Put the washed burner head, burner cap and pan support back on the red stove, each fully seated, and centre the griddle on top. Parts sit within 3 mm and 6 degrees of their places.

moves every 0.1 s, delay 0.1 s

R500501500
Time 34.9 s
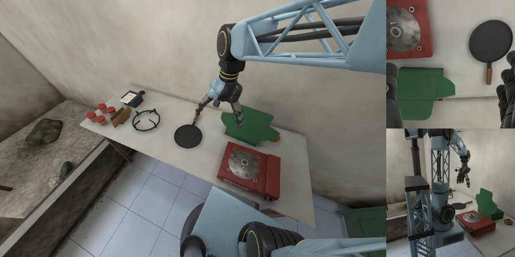C553 R528604345500600500413500549152t500408676i530590678m500590678r470590678e555503238

B496500500
B485500500
B470500500
B456500501
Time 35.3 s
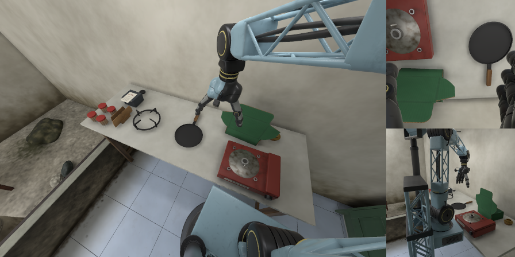C553 R527605345500600499413500549152t500408676i530590678m500590678r470590678e555503239

B445500501
B438500501
B435500501
B437500501
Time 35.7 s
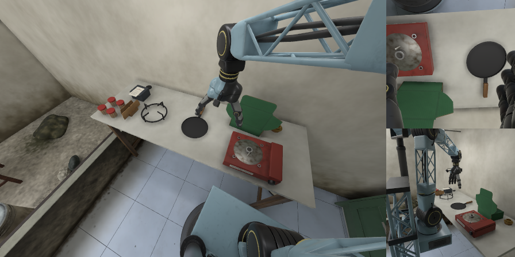C553 R528604345500600500413500549152t500408676i530590678m500590678r470590678e556503241

B444500501
B455500500
B468500500
B483500500
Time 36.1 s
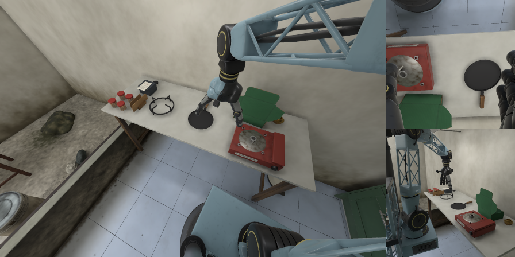C553 R528604345500600500413500549152t500408676i530590678m500590678r470590678e556503240

hold
hold
hold
hold
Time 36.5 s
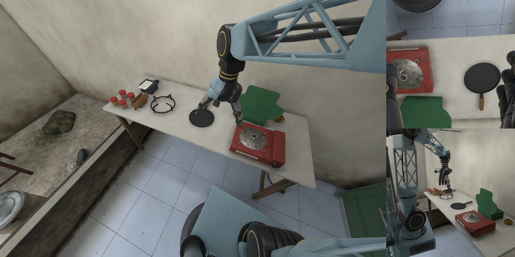C553 R528604345500600500413500549152t500408676i530590678m500590678r470590678e555503238

Ri500502499r500502499
Ri500509496r500509496
Ri500517491r500517491
Ri500523488r500523488
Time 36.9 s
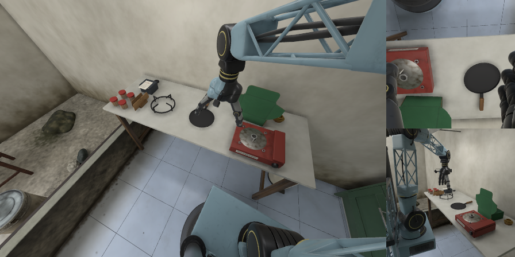C553 R528604345500600500413500549152t500408676i530595676m500590678r470595676e555503238

Ri500520488r500520488
Ri500516489r500516489
Ri500511491r500511491
Ri500510491r500510491
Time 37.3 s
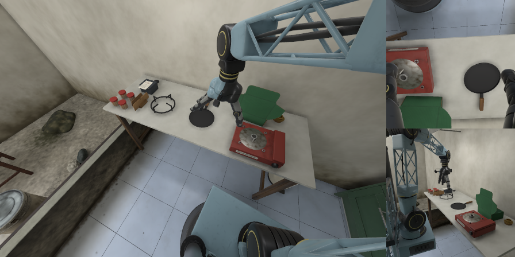C553 R528604345500600500413500549152t500407676i530617664m500590678r470617664e555503238

Ri500505496r500505496
R505502502500502500500t500503500i500502498m500498500r500502498
R515506507499508501500t500506500i500501499m500494500r500501499
R528509513499515501500t500509500m500491500
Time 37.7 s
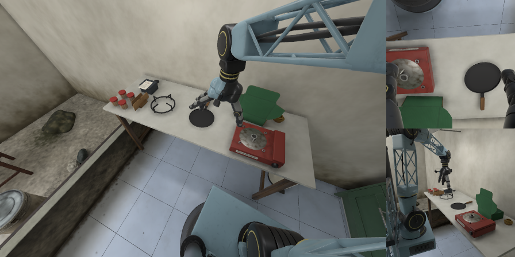C553 R529605346500600500414500551152t500409676i530624658m500589678r470624658e555503238

R539513519498522502500t500510500m500490500
R546514522498525502500t500510499m500490499
R551513524498527503500t500509499m500489499
R552511524498528503500t500507500m500489500
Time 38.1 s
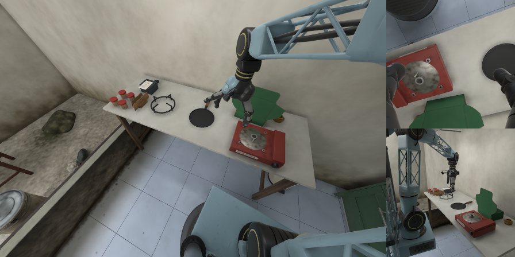C553 R544609353497600497433500574131t500421676i530625657m500576678r470625657e558503245

R553508522499528503500t500506500m500489500
R554505522499528503500t500506500m500489500
R554501521500528503500t500507500m500489500
R554498520500528503500t500508500m500489500
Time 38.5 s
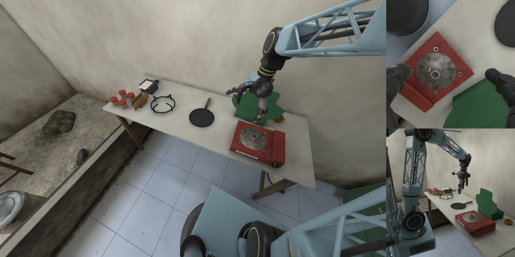C553 R563612361491600497463500593114t500427676i530625657m500564678r470625657e563505254

R554495518500528503500t500508499m500489500
R555491517500528503500t500509500m500488500
R555488516501528503500t500509500m500489500
R556486516502528503500t500509500m500495500
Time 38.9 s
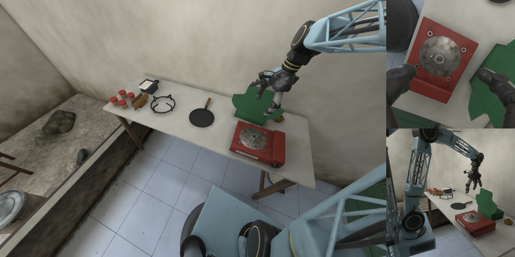C553 R587609370486599501507500600089t500437676i530625657m500549678r470625657e569506261

R555485516502528503500t500509500m500496500
R555487516502528503500t500509500
R554493517502528502500t500509500
R553499519502528502500t500504500
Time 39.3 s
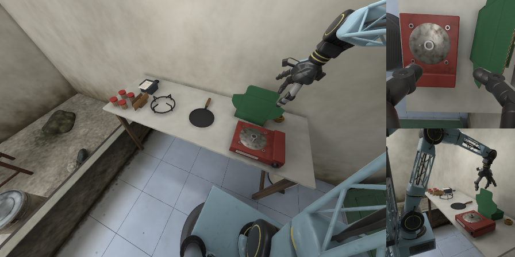C553 R609603376483598510545499589075t500446676i530625657m500545678r470625657e575508266

R552507522503528502500t500505500i500498502m500489499r500498502
R551515524503528502500t500501500i500500501m500499500r500500501
R549525526504528502500t500504500
R546533528504527501500t500504500
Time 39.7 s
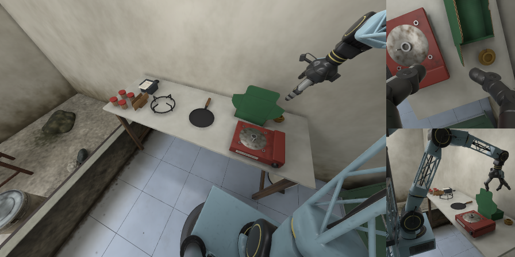C553 R630606385485597518576499565065t500451676i530625657m500539678r470625657e583512274

R543542530504526500500
R539548531504525500500i500501498r500502498
R537552531504524500500m500501500r500502498
R534553531504523500500i500503497
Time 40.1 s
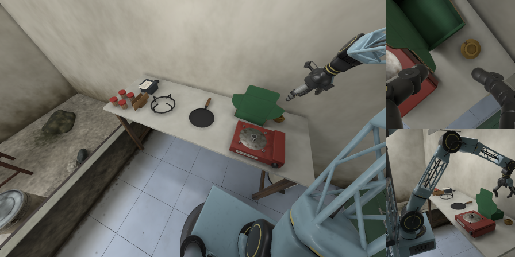C553 R646620396491596526592498538065t500454676i530623659m500543678r470623658e591520286

R532554530504523499500
R528556527504523499500
R522558520504522498500
R514554513504520498500
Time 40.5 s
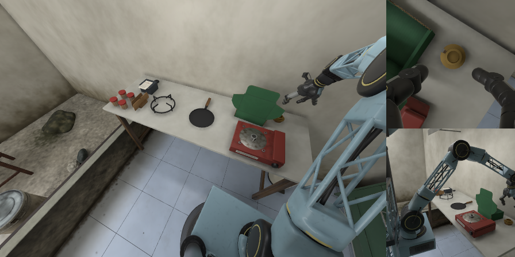C553 R661643409501595531600499503066t500454676i530622659m500543678r470623659e597531300

R505544507503516498500
R500531502502510499500
R498516500501505499500
hold
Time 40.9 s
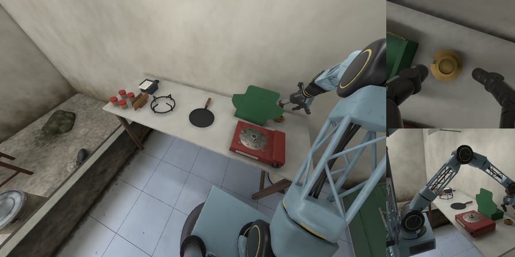C553 R664659412508594533599498483066t500454676i530622659m500543678r470623659e597537309

hold
R500501500
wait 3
R499502500
hold
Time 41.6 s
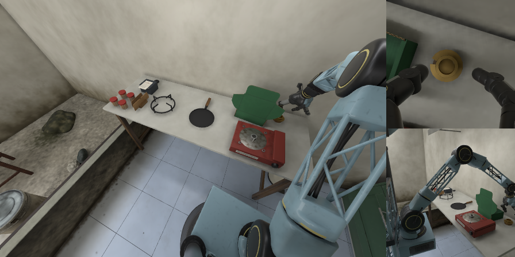C553 R663660412509594533598497482066t500454676i530622659m500543678r470623659e597537309

hold
hold
R500503500499505500500
R500505500498511500500
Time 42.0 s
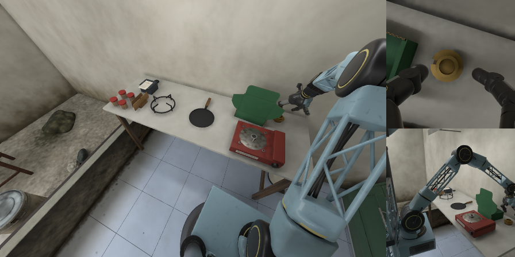C553 R663660412509594533598497482066t500454676i530622659m500543678r470623659e597537309

R498508501497517501500
R499509501497521501500
R499511500496524501500
R498512500495525502500
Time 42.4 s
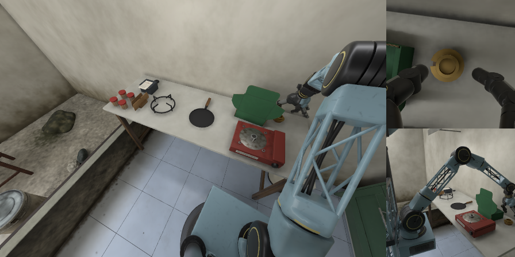C553 R663662412513595529594498466066t500454676i530623659m500543678r470623659e591540315

R498511501496526502500
R500511500496526502500
R499511500496525502500
R499512500496524503500
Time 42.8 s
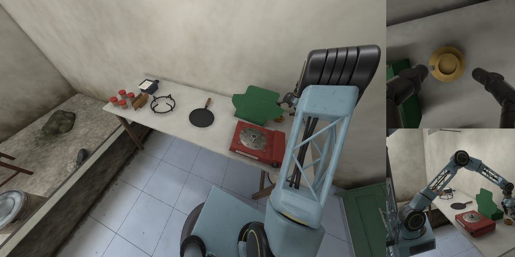C553 R663666411518597516573498432066t500454676i530623659m500543678r470623659e582546324

R500513500497523503500
R500515500498521503500
R500520500499514502500
R500522500499507501500
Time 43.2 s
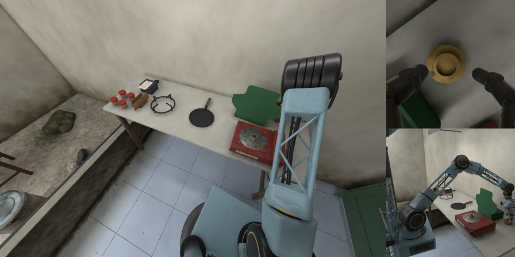C553 R662671411518598506548497412066t500454676i530623659m500543678r470623659e578554331

R500516500
hold
hold
hold
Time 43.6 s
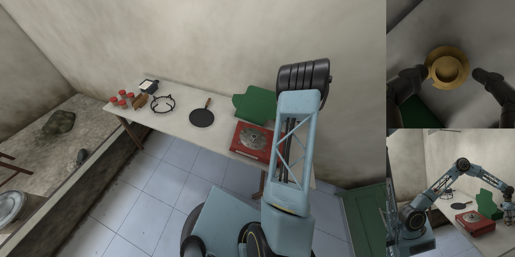C553 R662677411517598504542496409066t500454676i530623659m500543678r470623659e579558334

hold
R500503500
R500505500
R500507500
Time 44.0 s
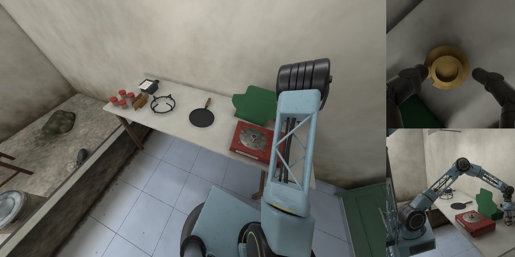C553 R662677411517598504542497409066t500454676i530623659m500543678r470623659e579558334

R500507500
R500507499
R500507500
R500501500
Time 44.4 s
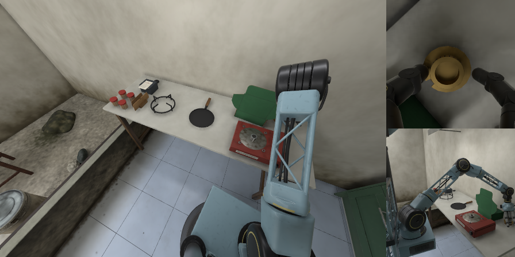C553 R662679411517598504542497409065t500454676i530623659m500543678r470623659e579559334

hold
hold
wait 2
Rt500499500
R500501499t500501500i500502498m500499500r500502498
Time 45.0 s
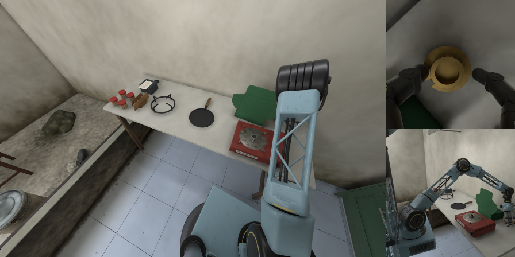C553 R662679411517598505542497409065t500454676i530623659m500543678r470623659e579559334

Rt500505500m500495500
hold
Rt500505500m500495500
Rt500505500m500495500
Rt500500499m500495500
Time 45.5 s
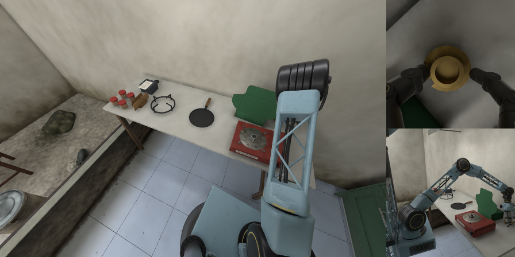C553 R662679411517598505542497409057t500458676i530622660m500539678r470622660e579559334

Rt500499500m500495500
Rm500495500
Rt500505500m500493499
Rt500518496i500499500m500476492r500499500
Rt500530491i500496503m500460483r500496503
Rt500533489i500493505m500453478r500493506
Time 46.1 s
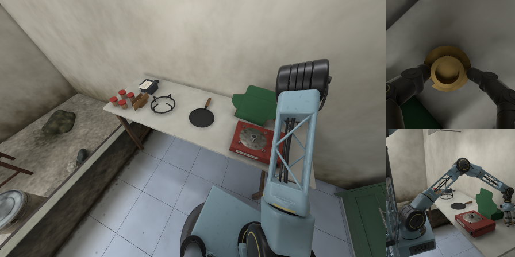C553 R662679411517598504542497409052t500459676i530621661m500535678r470621660e579559334

Ri500494504m500453479r500494505
Ri500496503r500495503
Rr500496503
Ri500501499r500497502
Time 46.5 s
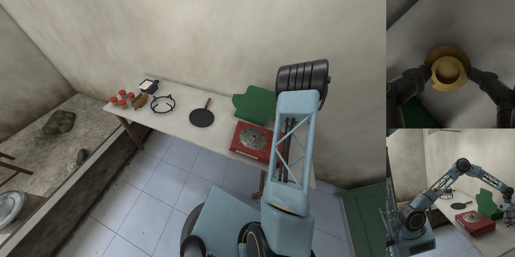C553 R662679411517598504542496409051t500460675i530607671m500535678r470611668e579559334

hold
hold
R500486500501499500500
R500468499501497500500r500499501
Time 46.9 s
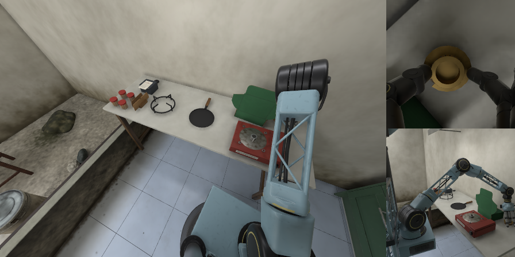C553 R662679411517598504542496409051t500460675i530604673m500535678r470608670e579559334

R500447496500494500500
R500439490500492501500
R500438478500488500500
R500442463500485500500
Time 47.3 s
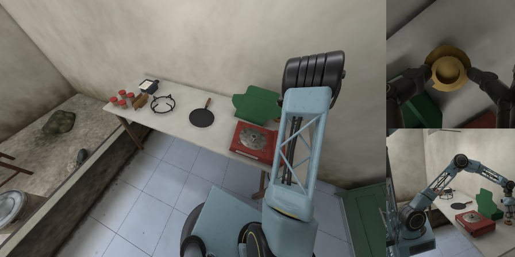C553 R662662409517598506549497413051t500460675i530603673m500535679r470607671e578549327

R498452451499483500500e492454455
R497461445499482501500e493457452
R491472443499480500500
R486477442499478500500
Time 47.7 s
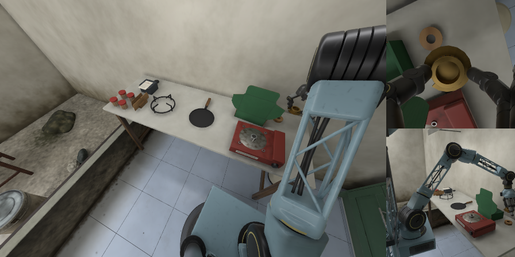C553 R662643395516598509565497424051t500460675i530603673m500535679r470606672e575531310

R474488447499475500500
R463499455499473501500
R451511465499472501500
R443518474499471500500
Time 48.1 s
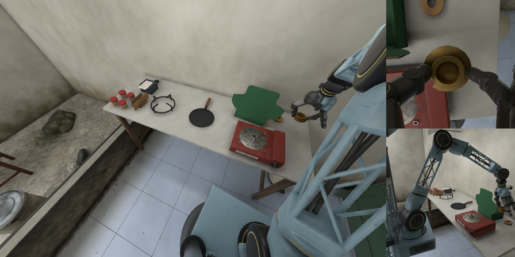C553 R652636372512598515588497453051t500460675i530603673m500535679r470606672e572516287

R437521482499471500500
R435521486499471500500
R434518488499472501500
R433514491499472501500
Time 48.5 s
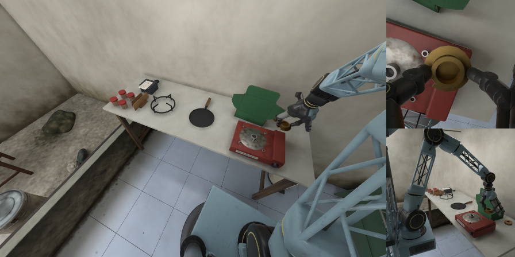C553 R628643363506598517600496492051t500460675i530603673m500535679r470606672e568510274

R436512493500473501500
R441514496500474501500
R459516497500478501500
R478518499499483501500
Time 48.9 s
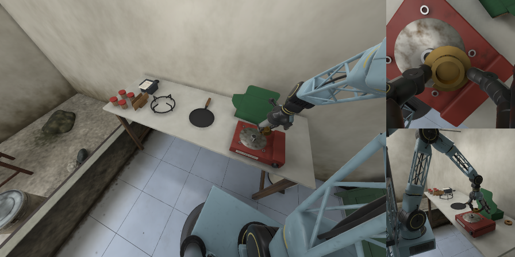C553 R602649360499598518595495529051t500460675i530603673m500535679r470606672e565508267

R493515499499491501500
R499508500500497501500
hold
hold
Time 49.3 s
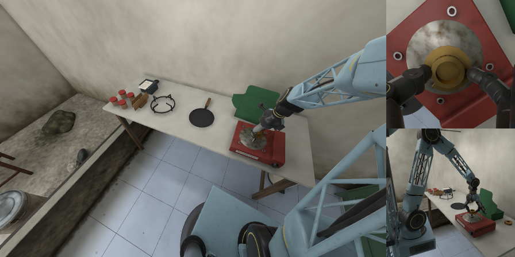C553 R596654359496598517590496544051t500460675i530603673m500535679r470606672e565508269

R500500500500500500500
hold
hold
R500501500
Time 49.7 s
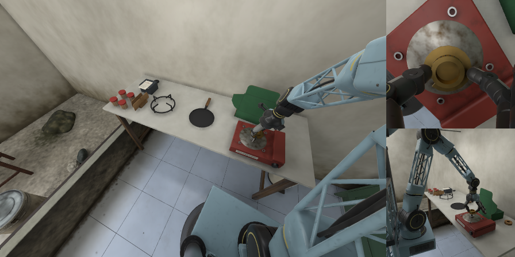C553 R596654360496598517590496544051t500460675i530603673m500535679r470606672e565508269

R499503500
R498505499
R498507499
R499507499
